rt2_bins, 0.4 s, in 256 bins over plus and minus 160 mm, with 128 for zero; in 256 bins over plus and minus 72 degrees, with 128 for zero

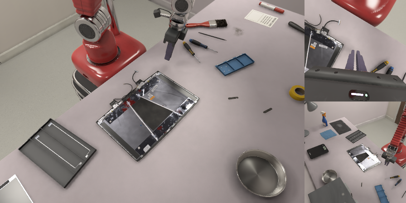R 336 141 53, -18 -10 -98, -33 94 -3, 8. Camera 797 -412 720, -43 39 -82, 74 67 -6

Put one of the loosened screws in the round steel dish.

0 129 74 122 128 138 163 237
